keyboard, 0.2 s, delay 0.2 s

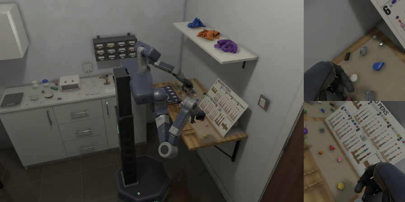R 294 995 1197, 0 100 0, 70 0 72, 13, tips 17 27 106, 18 66 108, 6 43 74, -10 40 66, -21 39 59. L 321 1116 1775, 0 100 0, -96 0 -29, 12, tips 18 -28 107, 17 -66 108, 6 -44 74, -10 -40 66, -22 -40 59. Base. Camera 2062, 0 57 82, 100 0 0

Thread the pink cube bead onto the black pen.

L> d6 f19 w25 q3 x1
